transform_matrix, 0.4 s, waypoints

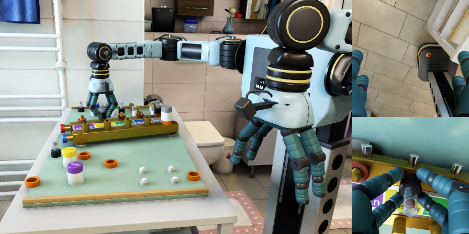R 478 -460 84, 0 0 -100, -100 -5 0, 14, tips 18 -15 131, 19 15 131, -19 15 131, -19 -15 131. L 472 309 208, 0 0 -100, 0 -100 0, 112, tips 19 66 131, 19 -66 131, -19 -66 131, -19 66 131. Base. Camera 839 589 432, -52 -80 -31, -84 53 4
right matrix: 0.050 -0.999 -0.003 0.478 -0.999 -0.050 0.003 -0.460 -0.003 0.002 -1.000 0.084; gripper: 0.014; thumb: 0.018 -0.015 0.131; index: 0.019 0.015 0.131; middle: -0.019 0.015 0.131; ring: -0.019 -0.015 0.131
left matrix: 1.000 0.001 0.002 0.472 0.001 -1.000 -0.001 0.309 0.002 0.001 -1.000 0.208; gripper: 0.112; thumb: 0.019 0.066 0.131; index: 0.019 -0.066 0.131; middle: -0.019 -0.066 0.131; ring: -0.019 0.066 0.131
base: 0.000 0.000 0.000

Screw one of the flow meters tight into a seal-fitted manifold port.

right matrix: 0.886 -0.464 -0.002 0.478 -0.464 -0.886 0.004 -0.460 -0.004 -0.003 -1.000 0.085
left matrix: 1.000 0.001 0.002 0.472 0.001 -1.000 -0.001 0.309 0.002 0.001 -1.000 0.207
